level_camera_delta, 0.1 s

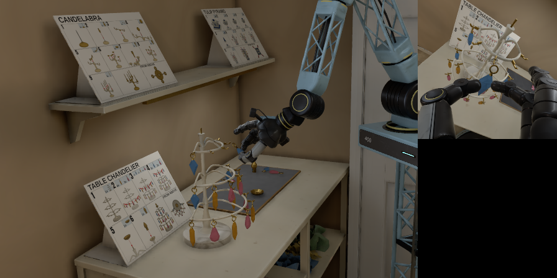R 84 453 1518, -71 61 36, 17 -34 92, 18, tips 0 -24 158, 30 95 176, 0 17 161, -30 96 176. Base. Camera 788, -1 26 97, 100 5 0

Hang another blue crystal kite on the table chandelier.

R498501501500500500485t500504498i500506497m500495498r500505497 B500500500
